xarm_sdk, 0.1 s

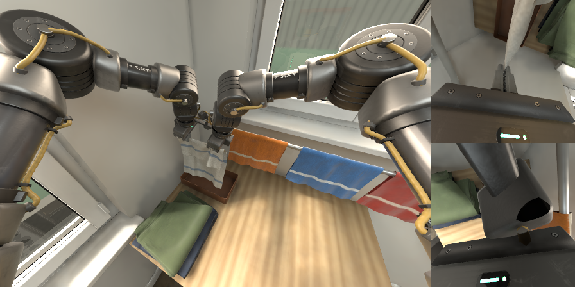R 581 25 359, 36 15 -92, 87 -40 28, 2. L 641 155 359, 36 15 -92, -87 40 -28, 3. Base. Head 3 39. Camera 136 4 743, 78 4 -63, 5 -100 0
right.set_servo_cartesian([581.2, 25.1, 359.2, 163.1, -16.4, 70.1])
right.set_gripper_position(18)
left.set_servo_cartesian([641.5, 155.2, 359.4, -163.0, 16.1, -109.9])
left.set_gripper_position(19)
base.move(0.0, 0.0, 0.0)
head.move(2.9, 39.0)

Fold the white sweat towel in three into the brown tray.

right.set_servo_cartesian([581.1, 25.1, 359.2, 163.2, -16.4, 70.1])
right.set_gripper_position(0)
left.set_servo_cartesian([641.4, 155.2, 359.5, -163.0, 16.1, -109.9])
left.set_gripper_position(41)
base.move(0.1, 0.0, 0.0)
